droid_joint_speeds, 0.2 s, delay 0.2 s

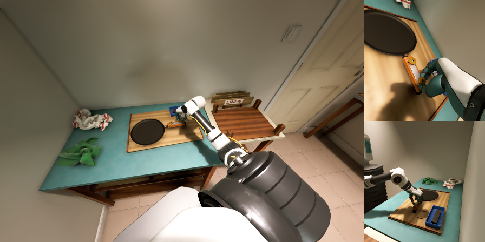R joints 15 34 91 41 -69 -11, 511 -409 873, -1 0 -100, 98 20 -1, 16, tips 14 31 124, 23 62 125, 7 61 124, -10 43 56, -22 42 51. Torso joints 391. Base. Head -38 47. Camera 60 -56 1493, 53 -42 -74, -62 -79 1

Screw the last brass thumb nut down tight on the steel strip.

[0.00, 0.00, 0.00, 0.00, 0.00, 0.00, 0.99, 0.009, 0.003, -0.001, 0.000, 0.000, 0.000, 0.000, 0.000, 0.000, 0.000, 0.000, 0.000, 0.000, 0.000, 0.000, 0.000, 0.000, 0.000, 0.00, 0.00, 0.00]
